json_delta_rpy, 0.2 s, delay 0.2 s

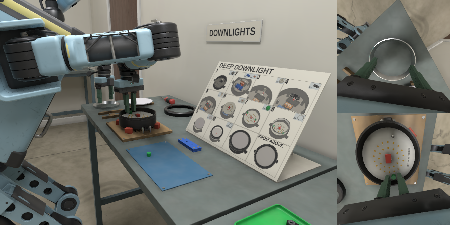R 378 -11 73, 1 -2 -100, -95 -30 0, 19. L 337 348 40, -1 0 -100, 70 71 -1, 88. Base. Camera 142 -955 335, 38 88 -28, 92 -39 1

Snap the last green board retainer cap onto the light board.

{"right": {"position": {"x": -4.4, "y": -45.0, "z": 4.0}, "rotation": {"roll": -0.1, "pitch": -0.3, "yaw": -7.3}, "grip": 0.25}}
